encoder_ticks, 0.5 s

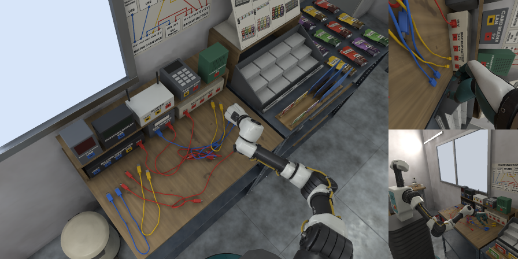R joints 2 51 96 6 -58 1, 461 -609 903, 0 -70 -72, 100 0 0, 16, tips 15 25 124, 15 69 125, 7 43 74, -10 40 66, -22 39 60. Torso joints 332. Base. Camera 259 105 1967, 26 -44 -86, -82 -57 5
2072,2629,3141,2116,1383,2063,16,15,25,124,15,69,125,7,43,74,-10,40,66,-22,39,60,332,0,0,2048

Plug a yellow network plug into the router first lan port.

2065,2602,3113,2092,1426,2042,16,15,25,124,14,69,125,7,43,73,-10,40,66,-21,39,60,332,0,0,2048
